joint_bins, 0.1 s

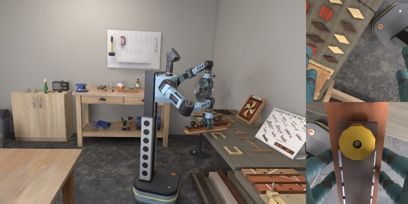R joints 56 41 -70 110 -115 95 -62, 422 -135 97, 0 0 -100, 58 -82 0, 51, tips 18 -33 130, 19 34 131, -19 34 131, -19 -33 131. L joints 116 62 -85 114 113 -110 105, 389 246 386, 0 0 -100, -65 -76 0, 112, tips 18 66 131, 19 -66 131, -19 -66 131, -19 66 131. Torso joints 714. Base. Camera 391 -1887 660, -24 95 -21, 97 25 4

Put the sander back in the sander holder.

130 127 126 128 128 127 111 83 128 128 128 128 128 128 128 128 128 128 128 128 128 128 128 128 128 128 128 254 128 128 128 128 128 128 128 128 128 128 128 128 128 128 128 128
